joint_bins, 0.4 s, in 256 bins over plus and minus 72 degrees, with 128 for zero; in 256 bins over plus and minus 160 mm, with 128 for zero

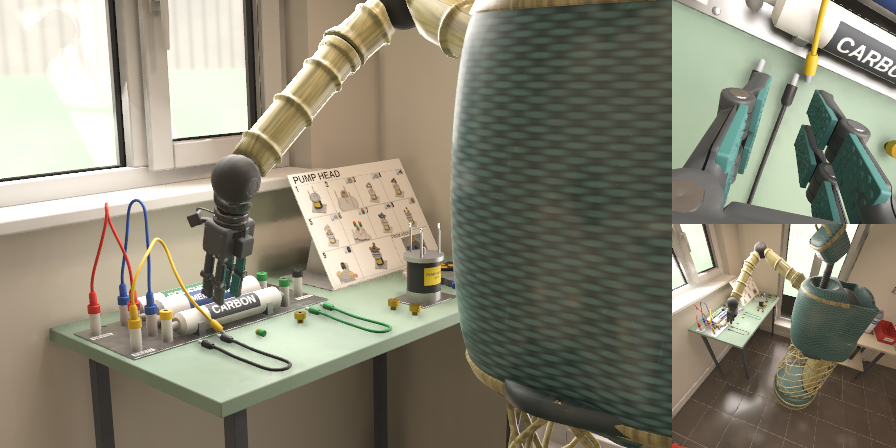R joints 118 29 39 112 76 54 -87, 743 -167 901, 32 -17 -93, -16 -98 12, 32. Torso joints 691. Base. Camera -200 1024 1316, 49 -85 -19, -87 -50 -2

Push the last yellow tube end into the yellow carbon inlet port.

121 123 127 111 146 135 119 72 128 128 128 128
